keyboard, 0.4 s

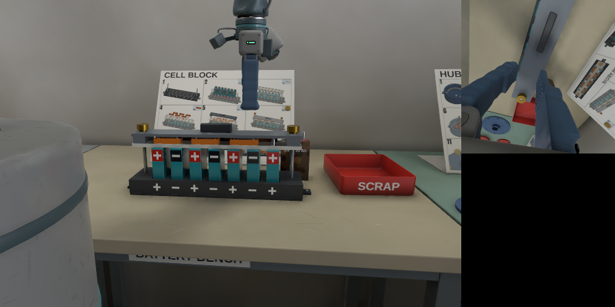R 41 81 760, -1 100 0, 4 0 100, 37. Base. Camera 1079, 0 25 97, 100 1 0

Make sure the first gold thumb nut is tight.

> d75 f12 s8 q17
